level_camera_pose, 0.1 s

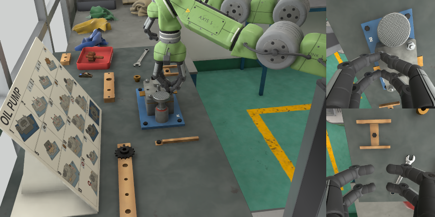R -19 496 1274, 0 100 0, -99 0 -13, 18, tips 18 -17 131, 18 17 130, -18 17 130, -18 -17 130. L 15 511 922, 0 100 0, -99 0 16, 0, tips 19 6 145, 18 -8 144, -18 -4 145, -18 7 146. Base. Camera 606, -1 54 84, 100 2 0
R495624568500600500401500487018t500500500i500500500m500500500r500500500 L504628481500600500401500516000t500500500i500500500m500500500r500500500 B500500500

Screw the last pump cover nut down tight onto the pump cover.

Ri500499500 L504628480t500488494i500518491m500521488r500478488
